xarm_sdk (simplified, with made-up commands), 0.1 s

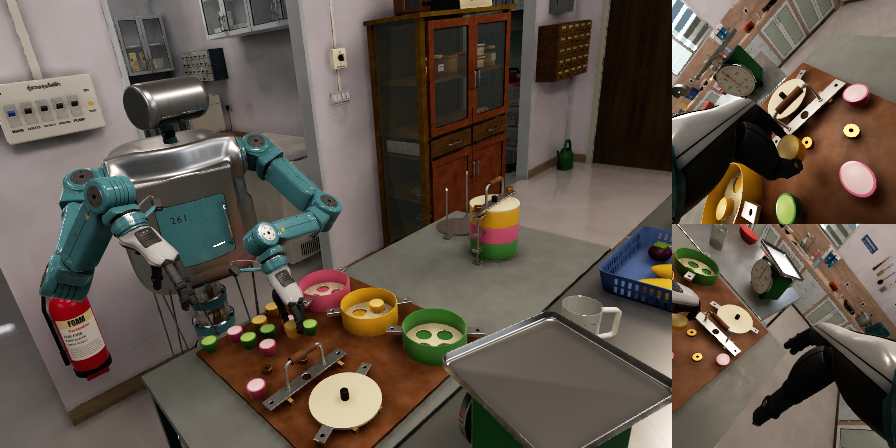R 561 -141 301, 0 0 -100, 94 35 0, 96, tips 15 -12 123, 21 106 124, 4 106 125. L 536 98 100, 1 0 -100, -98 -19 0, 22, tips 15 -20 124, 15 -72 125, 6 -44 65. Base. Camera 1383 -194 714, -82 43 -38, 50 86 -11
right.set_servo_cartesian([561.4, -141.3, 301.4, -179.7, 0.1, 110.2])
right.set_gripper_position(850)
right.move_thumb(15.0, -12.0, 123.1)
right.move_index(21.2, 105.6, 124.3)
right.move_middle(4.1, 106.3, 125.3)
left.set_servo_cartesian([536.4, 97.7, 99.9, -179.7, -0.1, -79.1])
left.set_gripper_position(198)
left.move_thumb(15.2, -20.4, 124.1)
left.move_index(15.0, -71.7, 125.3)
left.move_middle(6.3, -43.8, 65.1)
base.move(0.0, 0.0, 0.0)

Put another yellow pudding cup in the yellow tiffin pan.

right.set_servo_cartesian([561.3, -141.2, 301.5, -179.7, 0.1, 110.2])
left.set_servo_cartesian([538.5, 159.9, 100.0, -180.0, 0.1, -78.8])
left.set_gripper_position(68)
left.move_thumb(16.0, -30.9, 122.2)
left.move_index(16.2, -60.9, 123.3)
left.move_middle(6.3, -43.8, 63.4)
